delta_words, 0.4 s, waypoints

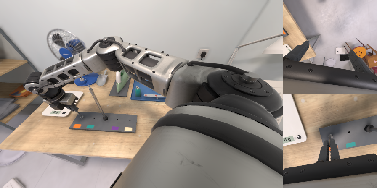R -357 413 298, 1 98 17, 100 0 -6, 6. L -510 125 -139, 0 100 0, -63 0 -78, 110. Base. Head -51 45. Camera 521, 0 71 71, 100 0 0

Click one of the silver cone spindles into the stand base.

R down 13 tipaway 0 close 5 L right 0
